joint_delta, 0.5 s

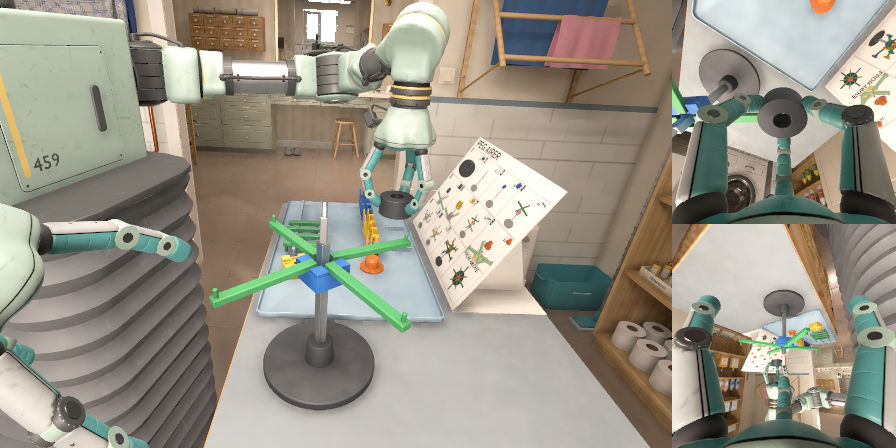R joints 79 81 -66 137 -94 78 80, 350 -233 268, 18 55 -82, -70 65 29, 142, tips 0 -82 147, 71 41 146, -71 41 146. L joints 88 36 -74 95 -139 133 85, 524 193 246, 0 0 -100, 24 97 0, 47, tips 0 30 146, 28 -16 146, -28 -16 146. Torso joints 426. Base. Camera 552 -399 471, -19 88 -43, 97 24 5

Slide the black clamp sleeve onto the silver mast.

R502499502499502503500500t500499500i500499500m500500500 L601376520553576572693485t500488496i484509494m516508495 T498 B500500500
